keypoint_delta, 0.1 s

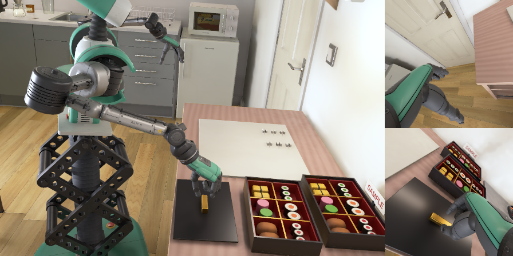R 83 629 882, 0 100 0, 100 0 -1, 14, tips 15 26 125, 15 67 126, 6 44 74, -10 40 66, -21 39 60. L -70 478 1763, 0 100 0, -88 0 -48, 96, tips 15 12 123, 21 -106 124, 4 -106 125, -13 -107 122, -28 -104 102. Base. Camera 689, 3 43 90, 100 -7 0

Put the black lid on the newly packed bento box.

R500501500496499499505499500t500500500i500500500m500500500r500500500l500500500 L500500500 B500500500
